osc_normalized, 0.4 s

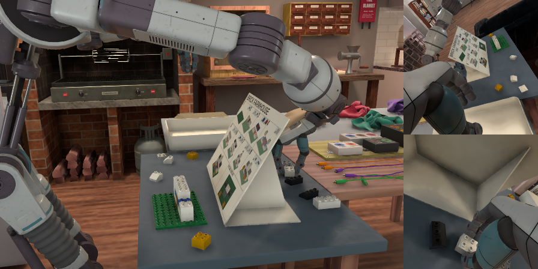R 725 -230 804, 0 0 -100, -85 53 0, 26, tips 21 35 153, 34 81 155, 9 81 154. L 581 297 1107, 0 0 -100, -1 100 0, 46, tips 21 -25 153, 33 -91 155, 9 -91 154. Base. Camera -4 -1130 1224, 40 88 -26, 91 -42 -2

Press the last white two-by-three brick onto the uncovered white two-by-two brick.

[0.001, 0.000, 0.410, 0.000, 0.000, 0.000, 0.82, 0.000, 0.000, 0.000, 0.000, 0.000, 0.000, 0.000, 0.000, 0.000, 0.000, 0.000, 0.000, 0.000, 0.000, 0.000, 0.23, 0.000, 0.000, 0.000, 0.000, 0.000, 0.000, 0.000, 0.000, 0.000, 0.000, 0.000, 0.000]
